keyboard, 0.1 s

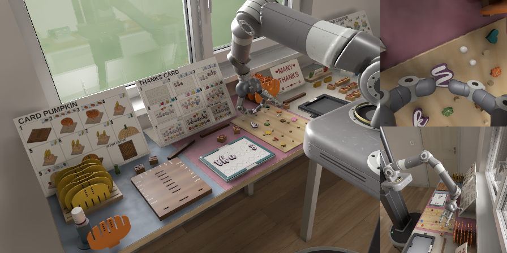R 239 668 1226, 26 97 0, 95 -25 16, 17, tips 0 -23 159, 30 105 171, 0 17 161, -30 108 170. Base. Camera 701, -5 51 86, 99 10 0

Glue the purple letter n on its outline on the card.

> a1 r11 s16 q3 j1 x15 ring 0 2 -2
